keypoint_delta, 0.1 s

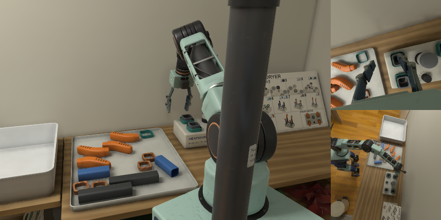R 63 459 1249, -8 97 25, 96 0 30, 77. Base. Camera 608, 0 35 94, 100 -1 0

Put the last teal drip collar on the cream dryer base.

R451507498510501501486501498 B500500500
